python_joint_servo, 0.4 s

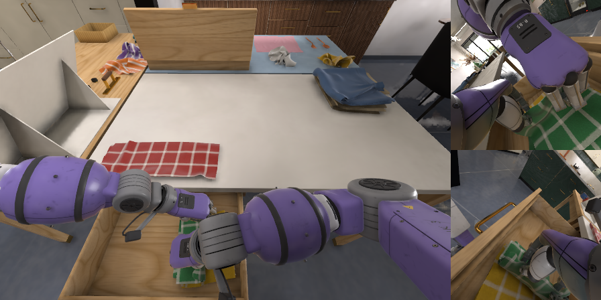R joints 80 22 -97 126 35 -71 13, 254 69 735, 11 -19 -98, -1 98 -19, 1, tips 16 41 123, 21 56 125, 4 58 124, -13 54 122. L joints 103 54 -116 121 68 -21 -22, 353 69 736, 10 -9 -99, -1 100 -9, 2, tips 16 -41 123, 22 -58 125, 3 -58 125, -13 -53 122. Torso joints 378. Base. Head 0 50. Camera 179 0 1253, 64 0 -77, 0 -100 0
right.servo_j([1.393, 0.376, -1.693, 2.197, 0.617, -1.241, 0.232])
right.gripper.move(0.001)
right.move_thumb(0.016, 0.041, 0.123)
right.move_index(0.021, 0.056, 0.125)
right.move_middle(0.004, 0.058, 0.124)
right.move_ring(-0.013, 0.054, 0.122)
left.servo_j([1.791, 0.937, -2.016, 2.106, 1.187, -0.372, -0.387])
left.gripper.move(0.002)
left.move_thumb(0.016, -0.041, 0.123)
left.move_index(0.022, -0.058, 0.125)
left.move_middle(0.003, -0.058, 0.125)
left.move_ring(-0.013, -0.053, 0.122)
torso.move(0.378)
base.move(0.000, 0.000, 0.000)
head.move(-0.002, 0.872)

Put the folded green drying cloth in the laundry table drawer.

right.servo_j([1.411, 0.313, -1.631, 2.202, 0.668, -1.254, 0.253])
right.gripper.move(0.000)
right.move_thumb(0.017, 0.050, 0.119)
right.move_index(0.020, 0.050, 0.122)
right.move_middle(0.004, 0.057, 0.124)
right.move_ring(-0.013, 0.054, 0.121)
left.servo_j([1.916, 1.034, -2.050, 2.172, 1.379, -0.451, -0.526])
left.gripper.move(0.000)
left.move_thumb(0.017, -0.049, 0.119)
left.move_index(0.020, -0.050, 0.123)
left.move_middle(0.004, -0.055, 0.124)
head.move(0.000, 0.869)
